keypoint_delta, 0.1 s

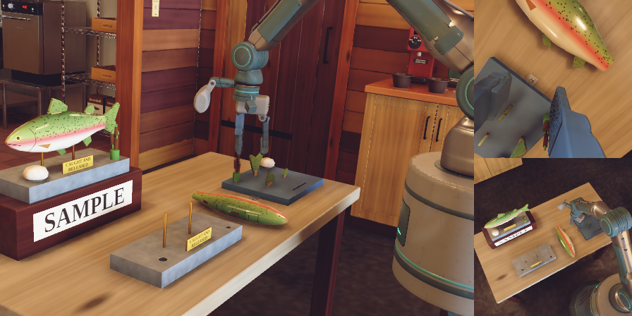R 44 400 1495, -1 100 -1, -99 0 13, 50. Base. Camera 547, 2 27 96, 100 -8 0

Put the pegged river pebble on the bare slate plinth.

R512503553507499506496499498 B500500500
